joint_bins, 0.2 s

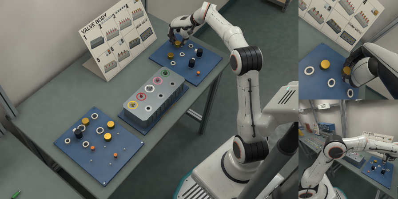R joints 27 33 75 17 54 -70, 746 -240 42, 0 0 -100, 98 20 0, 24, tips 21 42 176, 34 87 178, 8 87 178, -14 58 83, -30 58 75. Torso joints 387. Base. Camera -111 679 1224, 45 -38 -81, -64 -77 0

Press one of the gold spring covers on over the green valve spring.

128 126 124 123 134 131 17 128 128 128 128 128 128 128 128 128 127 129 127 128 129 126 128 128 128 128
